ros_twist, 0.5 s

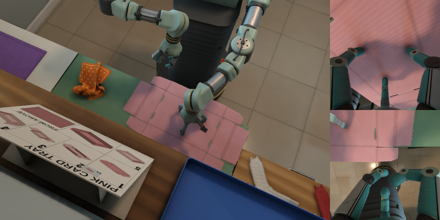R 461 -94 111, 23 -5 -97, -62 -77 -11, 10, tips 0 0 146, 17 10 108, -16 10 108. L 659 67 17, -1 0 -100, 98 -19 -1, 104, tips 0 60 147, 52 -30 146, -52 -30 146. Base. Camera 1122 56 1191, -38 -8 -92, -28 96 3

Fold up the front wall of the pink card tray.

right_twist: {linear: {x: 0.002, y: 0.061, z: -0.056}, angular: {x: -0.35, y: -0.08, z: 1.49}}
right_gripper: {position: 0.010}
right_thumb: {thumb_x: 0.000, thumb_y: 0.000, thumb_z: 0.000}
right_index: {index_x: 0.000, index_y: 0.000, index_z: 0.000}
right_middle: {middle_x: 0.000, middle_y: 0.000, middle_z: 0.000}
left_twist: {linear: {x: 0.000, y: 0.001, z: 0.000}, angular: {x: 0.00, y: 0.00, z: 0.00}}
left_gripper: {position: 0.105}
left_thumb: {thumb_x: 0.000, thumb_y: 0.000, thumb_z: 0.000}
left_index: {index_x: 0.000, index_y: 0.000, index_z: 0.000}
left_middle: {middle_x: 0.000, middle_y: 0.000, middle_z: 0.000}
cmd_vel: {linear: {x: 0.000, y: 0.000}, angular: {z: 0.000}}
